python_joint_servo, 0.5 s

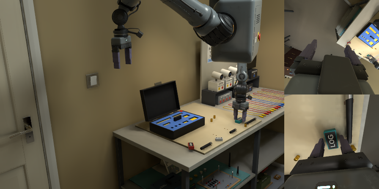R joints 21 78 -117 97 5 -17 26, 29 -495 36, 0 0 -100, -92 38 0, 50. L joints -38 136 45 113 -72 30 149, 448 291 545, 0 0 -100, 0 -100 0, 94. Torso joints 749. Base. Camera -228 1445 803, 43 -85 -29, -90 -44 -4
right.servo_j([0.372, 1.368, -2.040, 1.690, 0.090, -0.304, 0.454])
right.gripper.move(0.050)
left.servo_j([-0.666, 2.370, 0.788, 1.974, -1.260, 0.523, 2.605])
left.gripper.move(0.094)
torso.move(0.749)
base.move(0.000, 0.000, 0.000)

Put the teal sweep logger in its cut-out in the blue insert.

right.gripper.move(0.024)
